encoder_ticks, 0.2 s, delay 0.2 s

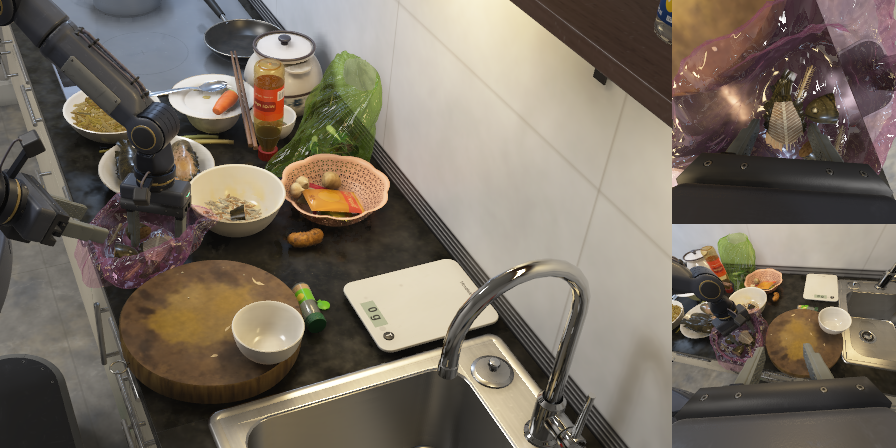R joints 88 -25 7 125 54 76 62, 267 -397 259, 76 20 -62, 26 -97 1, 54. L joints -54 67 -17 75 9 52 96, 410 -186 20, -5 -9 -99, -83 56 -1, 69. Torso joints 487. Camera 130 -1452 1079, 35 71 -62, 91 -40 6
3054,1766,2129,3471,2660,2914,2749,54,1429,2809,1856,2906,2153,2640,3137,69,487

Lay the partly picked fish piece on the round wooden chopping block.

3054,1767,2129,3471,2660,2914,2749,54,1430,2813,1857,2907,2153,2635,3137,69,487
